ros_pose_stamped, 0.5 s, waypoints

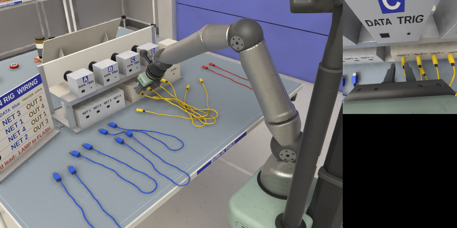R 671 62 84, 62 2 -78, 3 -100 0, 25. Base. Camera -270 861 752, 58 -60 -54, -73 -68 -2
pose: {position: {x: 0.6712, y: 0.0621, z: 0.0840}, orientation: {x: -0.944, y: -0.012, z: -0.328, w: 0.004}}
gripper: {position: 0.0245}
base: {forward: 0.0000, left: 0.0000, turn_left: 0.000}

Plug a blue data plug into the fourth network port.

pose: {position: {x: 0.6145, y: 0.2337, z: 0.0687}, orientation: {x: -0.937, y: -0.132, z: -0.322, w: 0.042}}
